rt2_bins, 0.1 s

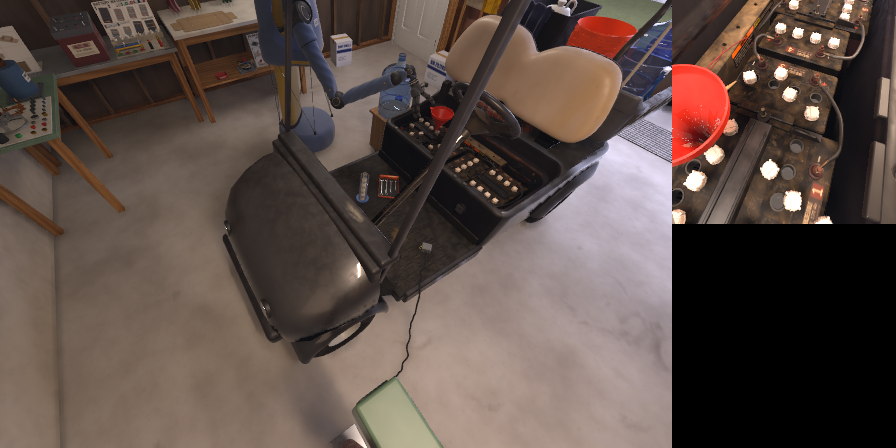R 998 -512 728, 57 -35 -74, -52 -85 0, 152, tips 0 -108 166, 15 107 168, -15 107 167. Base. Camera 685 -2346 1822, -10 58 -81, 99 17 0

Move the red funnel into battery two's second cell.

0 144 143 126 131 134 130 0 128 128 128 128 128 128 128 128 128 128 128 128
